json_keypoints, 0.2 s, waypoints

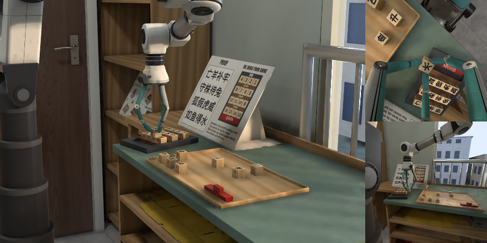R 444 20 861, 0 -1 -100, -9 100 -1, 25, tips 0 -16 199, 17 8 199, -19 10 199. Base. Camera -399 -1489 1267, 52 83 -22, 85 -53 0
{"arm": {"points": [443.6, 21.5, 980.7, 445.6, -2.2, 861.0, 441.7, 42.3, 860.5], "thumb": [0.0, -16.4, 199.0], "index": [16.9, 8.4, 199.3], "middle": [-18.7, 9.7, 199.2]}, "base": [0.0, 0.0, 0.000]}

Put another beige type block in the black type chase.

{"arm": {"points": [436.1, 93.0, 977.3, 439.0, 77.4, 857.4, 435.2, 106.8, 857.2], "thumb": [0.0, -14.5, 198.2], "index": [12.1, 6.8, 197.8], "middle": [-13.8, 8.0, 197.7]}, "base": [0.0, 0.1, 0.000]}
